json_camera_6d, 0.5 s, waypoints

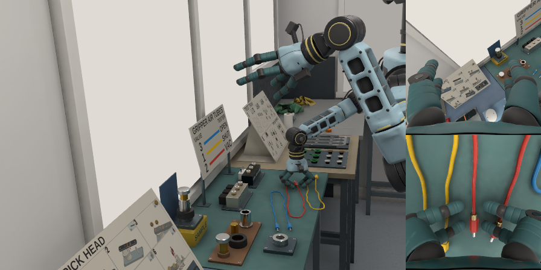R 382 218 1858, 7 96 27, -100 7 0, 24, tips 19 -20 109, 19 20 109, -19 20 109, -19 -20 109. L 130 -123 1049, -69 37 62, 71 18 68, 112, tips 19 66 131, 19 -66 131, -19 -66 131, -19 66 131. Base. Camera 737, -7 -96 -27
{"right": {"position": [0.382, 0.218, 1.858], "rotation": [0.020, 0.266, -0.964, -0.997, 0.073, -0.001], "gripper": 0.024, "thumb": [0.019, -0.020, 0.109], "index": [0.019, 0.020, 0.109], "middle": [-0.019, 0.020, 0.109], "ring": [-0.019, -0.020, 0.109]}, "left": {"position": [0.130, -0.123, 1.049], "rotation": [-0.140, -0.911, 0.388, 0.709, 0.181, 0.682], "gripper": 0.112, "thumb": [0.019, 0.066, 0.131], "index": [0.019, -0.066, 0.131], "middle": [-0.019, -0.066, 0.131], "ring": [-0.019, 0.066, 0.131]}, "base": [0.000, 0.000, 0.000]}

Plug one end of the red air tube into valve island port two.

{"right": {"position": [0.382, 0.218, 1.858], "rotation": [0.034, 0.267, -0.963, -0.997, 0.073, -0.015], "gripper": 0.010, "thumb": [0.019, -0.012, 0.109], "index": [0.019, 0.012, 0.109], "middle": [-0.019, 0.013, 0.109], "ring": [-0.019, -0.012, 0.109]}, "left": {"position": [0.130, -0.123, 1.049], "rotation": [-0.139, -0.911, 0.388, 0.709, 0.182, 0.681], "gripper": 0.112, "thumb": [0.019, 0.066, 0.131], "index": [0.019, -0.066, 0.131], "middle": [-0.019, -0.066, 0.131], "ring": [-0.019, 0.066, 0.131]}, "base": [0.000, 0.000, 0.000]}
